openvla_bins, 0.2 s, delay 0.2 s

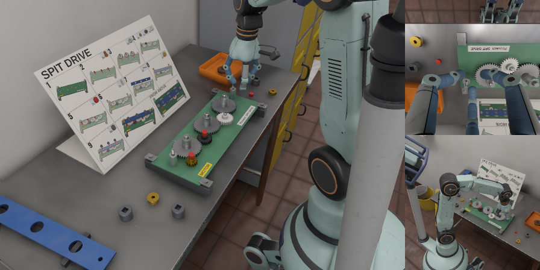R 121 -163 967, -1 75 66, -86 32 -39, 34, tips 0 -25 146, 22 13 146, -21 12 146. Base. Camera 1499, 1 -75 -67

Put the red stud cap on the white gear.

143 123 160 128 128 128 39 128 128 128 128 129 129 127 129 129 128 128 128
